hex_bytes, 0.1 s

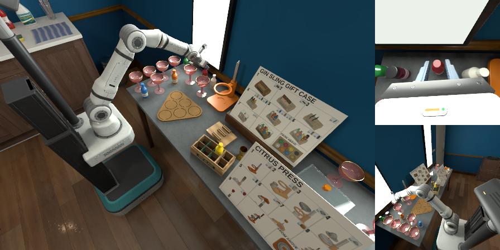R 126 739 1102, 48 75 47, 69 1 -72, 38. Base. Camera 857, 0 79 62, 100 0 0

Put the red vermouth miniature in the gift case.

7F87FF830800800800A73800800800
